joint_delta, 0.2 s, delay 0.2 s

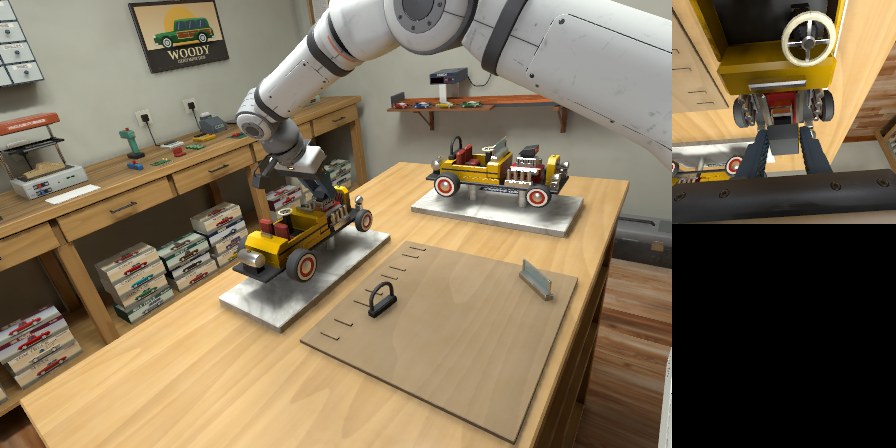R joints 3 56 59 -35 67 -79, 763 -160 156, 0 -53 -85, 100 1 0, 34. Torso joints 543. Camera 213 403 451, 62 -66 -43, -77 -62 -15

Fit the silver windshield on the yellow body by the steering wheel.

R500498498501503497510
